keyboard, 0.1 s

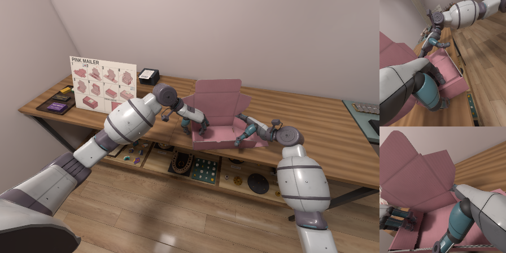R 210 579 482, -88 47 4, 13 17 98, 119, tips 22 -45 130, 30 160 131, 6 161 131. L 24 580 475, 4 100 0, -100 4 -5, 44, tips 21 -27 153, 30 -88 154, 6 -94 154. Base. Head 14 49. Camera 636, 0 75 66, 100 0 0

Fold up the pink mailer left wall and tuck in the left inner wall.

L> d2 f5 j1 x6 thumb 0 -6 0 index 0 3 0 middle 0 3 0
